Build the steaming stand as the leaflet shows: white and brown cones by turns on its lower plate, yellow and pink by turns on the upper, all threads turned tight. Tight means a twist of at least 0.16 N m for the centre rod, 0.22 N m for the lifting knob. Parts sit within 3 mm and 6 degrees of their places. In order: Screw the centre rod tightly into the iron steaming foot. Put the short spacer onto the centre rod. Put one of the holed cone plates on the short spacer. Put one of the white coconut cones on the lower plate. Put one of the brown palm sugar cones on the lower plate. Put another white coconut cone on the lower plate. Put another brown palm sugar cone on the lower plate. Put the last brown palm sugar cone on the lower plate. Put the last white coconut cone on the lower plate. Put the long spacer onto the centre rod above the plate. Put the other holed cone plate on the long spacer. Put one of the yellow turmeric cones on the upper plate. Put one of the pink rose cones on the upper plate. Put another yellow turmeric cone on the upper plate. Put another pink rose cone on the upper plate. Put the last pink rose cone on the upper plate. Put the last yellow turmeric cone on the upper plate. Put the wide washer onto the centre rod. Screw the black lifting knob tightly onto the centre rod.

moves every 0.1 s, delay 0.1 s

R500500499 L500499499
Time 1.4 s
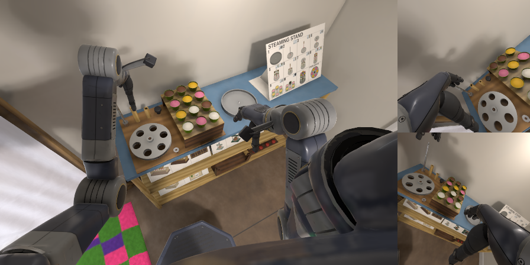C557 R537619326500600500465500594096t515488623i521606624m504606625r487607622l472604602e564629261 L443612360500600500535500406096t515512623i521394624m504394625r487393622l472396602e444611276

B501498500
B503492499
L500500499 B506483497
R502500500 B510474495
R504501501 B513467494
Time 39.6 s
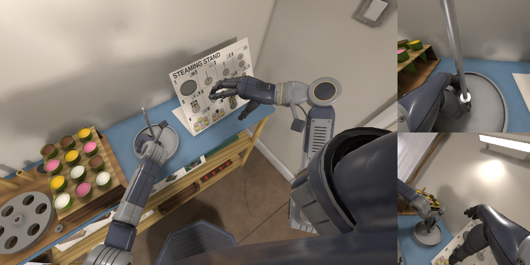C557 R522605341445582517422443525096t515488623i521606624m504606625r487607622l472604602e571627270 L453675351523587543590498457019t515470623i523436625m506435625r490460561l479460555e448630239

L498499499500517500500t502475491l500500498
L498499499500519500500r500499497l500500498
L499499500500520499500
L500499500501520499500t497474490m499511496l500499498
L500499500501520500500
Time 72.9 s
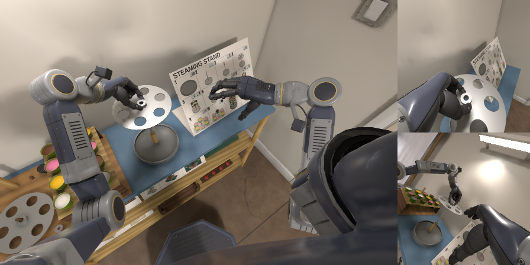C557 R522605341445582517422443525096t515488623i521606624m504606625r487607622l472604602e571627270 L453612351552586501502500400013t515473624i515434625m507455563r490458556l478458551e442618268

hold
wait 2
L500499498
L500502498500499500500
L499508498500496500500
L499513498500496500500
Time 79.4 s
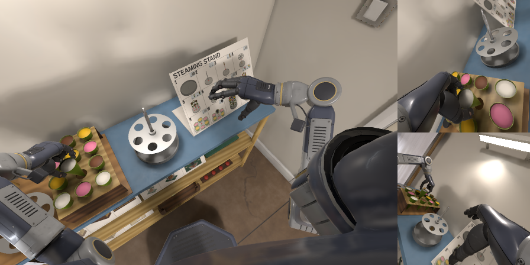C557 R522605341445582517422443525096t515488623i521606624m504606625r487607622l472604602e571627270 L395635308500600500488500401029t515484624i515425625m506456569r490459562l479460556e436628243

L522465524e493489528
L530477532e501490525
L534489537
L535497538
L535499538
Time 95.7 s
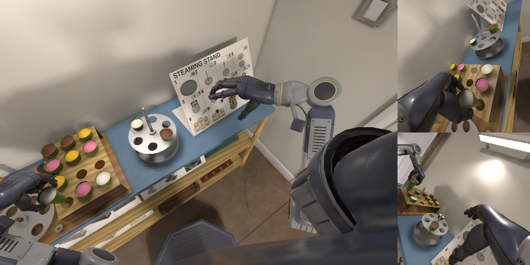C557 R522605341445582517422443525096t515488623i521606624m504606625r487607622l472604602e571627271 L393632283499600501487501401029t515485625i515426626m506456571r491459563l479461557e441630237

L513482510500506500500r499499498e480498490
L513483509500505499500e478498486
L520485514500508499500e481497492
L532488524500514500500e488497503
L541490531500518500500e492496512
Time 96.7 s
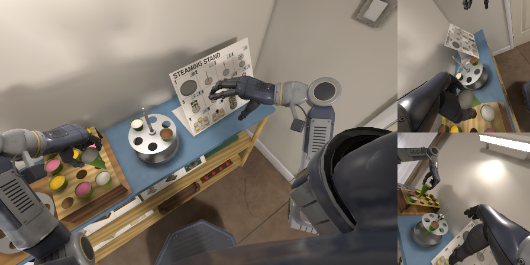C557 R522605341445582517422443525096t515488623i521606624m504606625r487607622l472604602e571627270 L425619309500600500442499419029t515485625i515426625m506456568r490459561l478460555e426626244

L542490534501519500500
L541491535501518500500
L540491536501518499500
L539490537501519499500
L536490539501519500500
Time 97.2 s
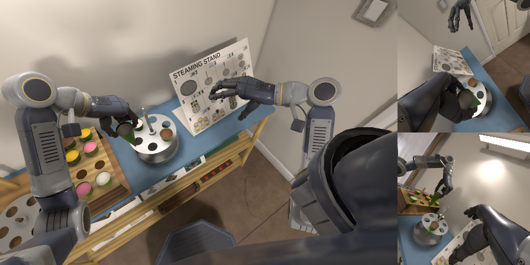C557 R522605341445582517422443525096t515488623i521606624m504606625r487607622l472604602e571627270 L447614329500600499417499444029t515485625i515426625m506456568r490459561l478460555e424617262

L532491541501518500500
L527492539501517499500
L520493535501514499500
L515501534501513499500
L514514536502514499500
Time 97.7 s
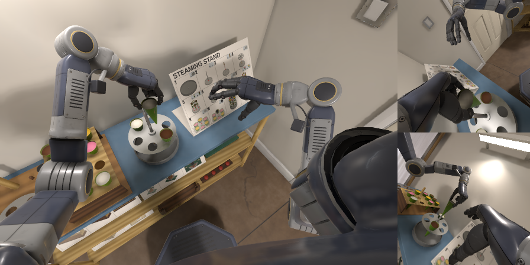C557 R522605341445582517422443525096t515488623i521606624m504606625r487607622l472604602e571627270 L462610350499600499404499472029t515485625i515426625m506456568r490459561l478460555e427601281

L511526531502511499500
L505534518501506500500
L501530506
L499516500501501500500
hold
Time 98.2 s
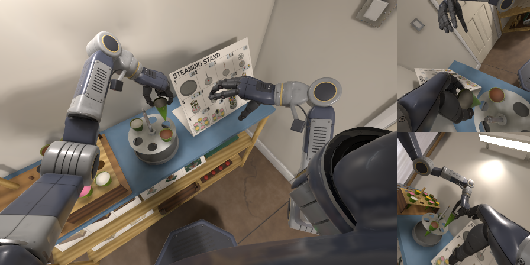C557 R522605341445582517422443525096t515488623i521606624m504606625r487607622l472604602e571627270 L467624361500600499401500486029t515485625i515426625m506456568r490459561l478460555e432593288

hold
L499500499
L499500499
hold
Lt501495499
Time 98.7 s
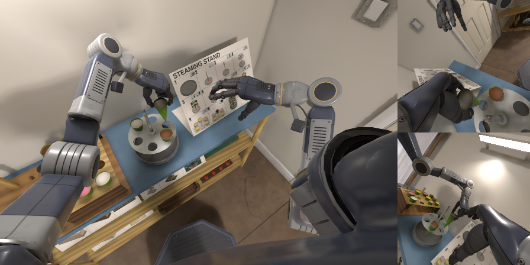C557 R522605341445582517422443525096t515488623i521606624m504606625r487607622l472604602e571627270 L466625361500600500401500486029t515485625i515426625m506456568r490459561l478460555e432593288

hold
L499499497
hold
hold
L499498499
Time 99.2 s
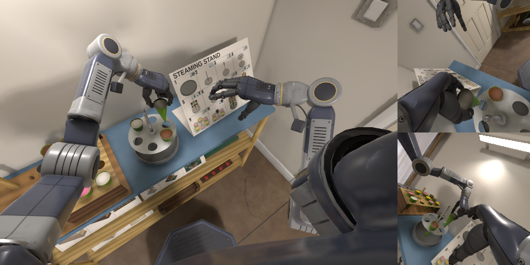C557 R522605341445582517422443525096t515488623i521606624m504606625r487607622l472604602e571627270 L466625361500600500401500486029t515485624i515426625m506456568r490459561l478460555e432594288

hold
L500502498
L500517498
L500533499500500501500
L500543499
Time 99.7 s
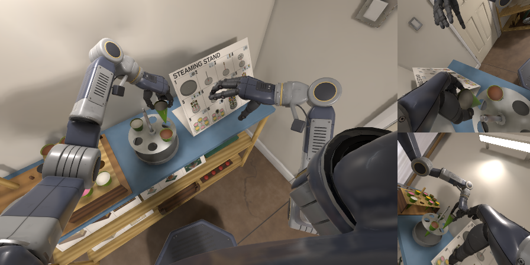C557 R522605341445582517422443525096t515488623i521606624m504606625r487607622l472604602e571627270 L466630361500600500401500486029t515485624i515426625m506456568r490459561l478460555e432595288

L500544499500500501500
L500536498
L500523498
L499511498
L499503498
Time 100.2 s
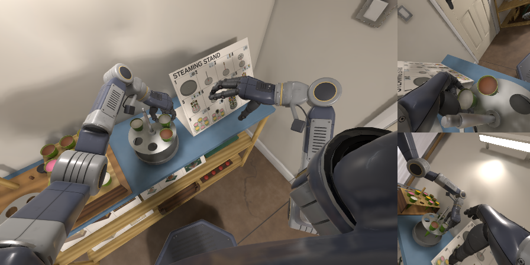C557 R522605341445582517422443525096t515488623i521606624m504606625r487607622l472604602e571627270 L466648361498600499401498486029t515485624i515426625m506456568r490459561l478460555e435599286

hold
hold
hold
L500500499t500497500i500502500
L500501499t500499500i500501500
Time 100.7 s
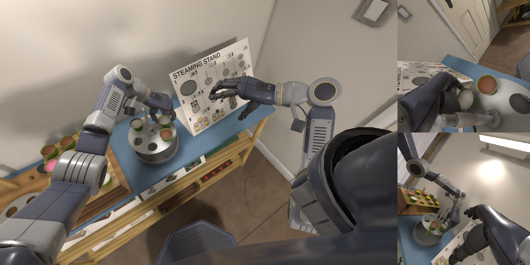C557 R522605341445582517422443525096t515488623i521606624m504606625r487607622l472604602e571627270 L466649361498600499401498486029t515485624i515426625m506456568r490459561l478460555e435599285

Lt500502500i500499500
Lt500503500i500497500
Lt500504500i500496500
L499496498t500507500i500490500m500500502r500500501l500500501
L499480498i500490500m500500504r500501503l500500502
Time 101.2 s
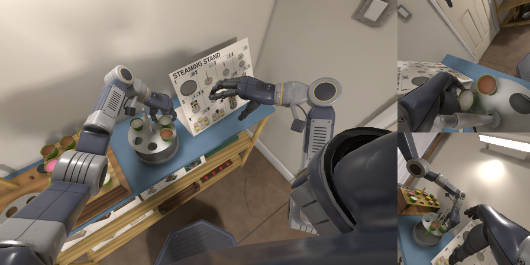C557 R522605341445582517422443525096t515488623i521606624m504606625r487607622l472604602e571627270 L466649361498600500401498486035t515489624i515421626m506456568r490459561l478460555e435599286

L496465497500498500500m500500504
L483463494501493500500m500500503r500501503l500500502
L468472490500488500500m500500502r500500502
L458486488500484499500r500500502e476513482
L455498488500482499500
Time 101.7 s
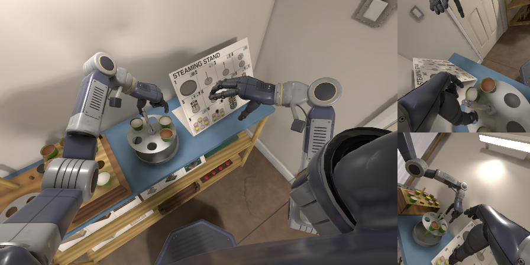C557 R522605341445582517422443525096t515488623i521606624m504606625r487607622l472604602e571627270 L457634359498600500404498473045t515494624i515412626m506457574r490460565l478460558e429601283

L454503487500482500500l501501501
L455502488500482500500
L455502488500481500500
L455503487500481500500
L454503487500482500500
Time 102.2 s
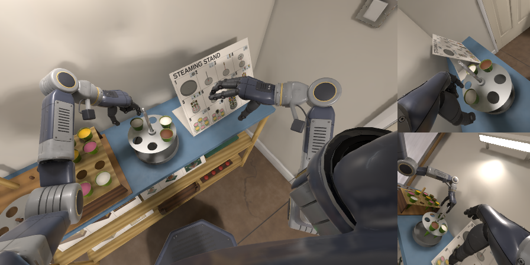C557 R522605341445582517422443525096t515488623i521606624m504606625r487607622l472604602e571627270 L432636352499600500419499441045t515494624i515412626m506457574r490460566l479461559e420610270

L454503487500482500500
L455502488500482500500
L455502488500482500500
L455502488500482500500
L455503487500482500500
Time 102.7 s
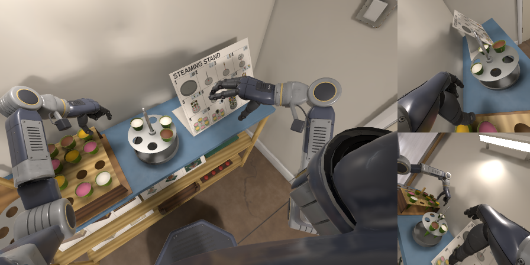C557 R522605341445582517422443525096t515488623i521606624m504606625r487607622l472604602e571627270 L407637346500600500444500417045t515494624i515412626m506457574r490460566l479461559e416614261

L455503487500482500500
L454502488500481500500
L455503488500481500500
L457505488500483501500
L466514490500487501500
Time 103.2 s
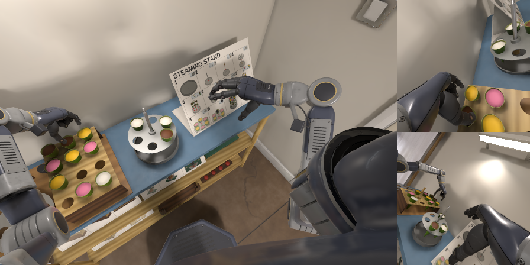C557 R522605341445582517422443525096t515488623i521606624m504606625r487607622l472604602e571627270 L382639340501600500476500403045t515494624i515412626m506457574r490460566l479461559e413615256

L477522494500491500500
L489518496500495500500
L497507498
hold
hold
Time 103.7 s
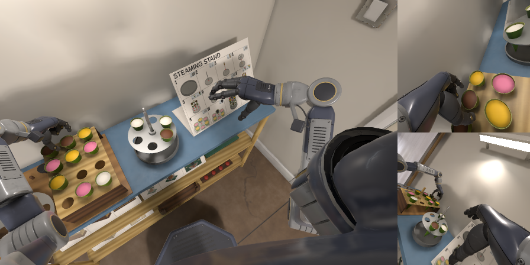C557 R522605341445582517422443525096t515488623i521606624m504606625r487607622l472604602e571627270 L374647337501600500487500401045t515494624i515412626m506457574r490460566l479461559e412616254

hold
hold
L501500500
hold
L502499500
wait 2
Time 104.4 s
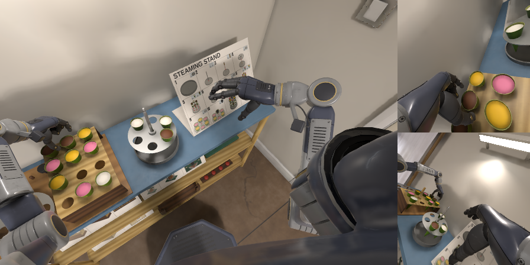C557 R522605341445582517422443525096t515488623i521606624m504606625r487607622l472604602e571627270 L374647338500600500487500401045t515494624i515412626m506457574r490460566l479461559e413616254

hold
L500506499t500495500i501504500
L500511499500499501500
L500512499t499495500i500504500
L500510499t500496500i500505500
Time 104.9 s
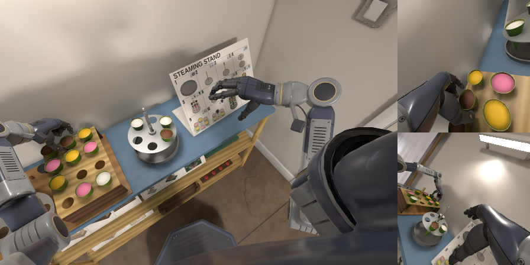C557 R522605341445582517422443525096t515488623i521606624m504606625r487607622l472604602e571627270 L374650338500600500488500401039t515490624i515416625m506457574r490460566l479461559e413617253

L500507499t500496500i500505500
Lt500497500i500505500
Lt500497500i500505500
Lt500496500i500505500
Lt500496500i500505500
Lt500501500i500501500
Lt500497500i500505499m500500499r500500499
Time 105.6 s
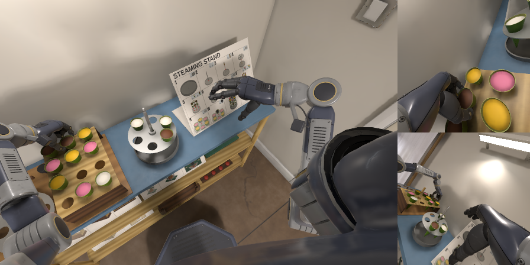C557 R522605341445582517422443525096t515488623i521606624m504606625r487607622l472604602e571627270 L374652338500600500488500401029t515484624i515424626m506457574r490460566l479461559e414617253

L501497499m500500497r500500497l500500498
L501485498t500495499
L500470499m500500497r500500497l500500497
L500457499m500500497r500499498
L503450499r500499498
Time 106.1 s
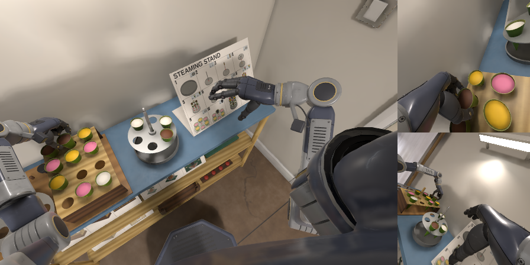C557 R522605341445582517422443525096t515488623i521606624m504606625r487607622l472604602e571627270 L374646338499600500488500401029t515484624i515425625m506456571r490460563l478460557e413616254

L510449499500502499500
L520453500500504499500e490489509
L533465501500506500500
L544478501500509500500
L551489501500510500500
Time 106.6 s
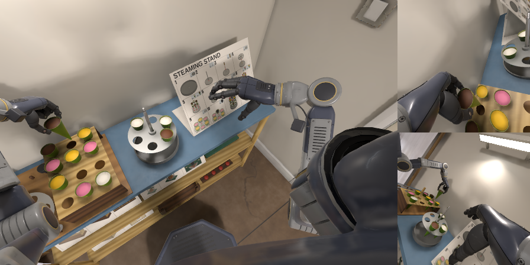C557 R522605341445582517422443525096t515488623i521606624m504606625r487607622l472604602e572627270 L382622338499600501483501401029t515484624i515425625m506456568r490459561l478461556e409612258

L553496502499510500500
L554499502499510499500
L553500502500510499500
L553500501500510499500
L553500501500510500500
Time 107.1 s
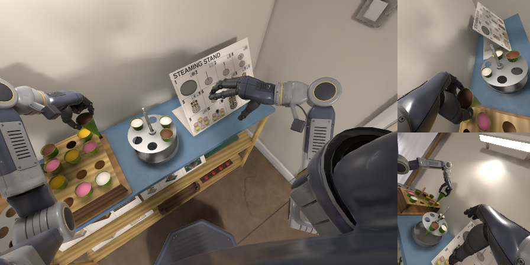C557 R522605341445582517422443525096t515488623i521606624m504606625r487607622l472604602e571627270 L411619340500600500465500406029t515484624i515425625m506456568r490459561l478461556e417615259

L553500501500510500500
L550501501500510499500
L538509501500507499500
L524517500500504500500
L512513499
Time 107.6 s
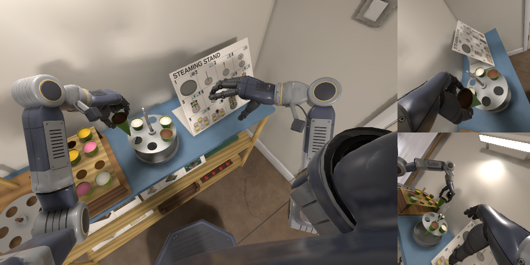C557 R522605341445582517422443525096t515488623i521606624m504606625r487607622l472604602e571627270 L437621341500600500449500414029t515484624i515425625m506456568r490459561l478461556e424618261

L503505499501501500500
hold
hold
hold
hold
